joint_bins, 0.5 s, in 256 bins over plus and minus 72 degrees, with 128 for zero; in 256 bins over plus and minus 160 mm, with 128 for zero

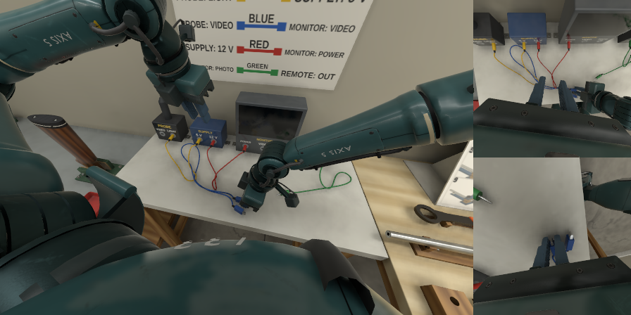R joints 115 -9 -126 102 -68 34 -2, 326 115 864, -3 25 -97, -99 -10 0, 11. L joints 130 72 -99 132 -80 92 -121, 366 267 1095, 35 0 -94, -2 -100 -1, 27. Torso joints 368. Base. Head 26 46. Camera 102 36 1297, 62 31 -72, 44 -90 0

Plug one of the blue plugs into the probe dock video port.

132 132 133 130 132 133 126 1 128 128 128 128 128 128 128 63 128 128 128 128 128 128
